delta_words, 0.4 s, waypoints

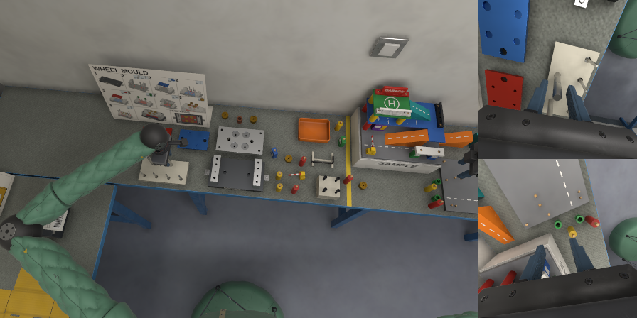R 793 1075 365, 0 100 0, -27 0 -96, 44. L -276 1159 434, 0 100 0, -10 0 -99, 34. Base. Camera 1248, 0 94 35, 100 0 0

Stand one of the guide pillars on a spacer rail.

R right 0 L right 0 close 34 B500500500
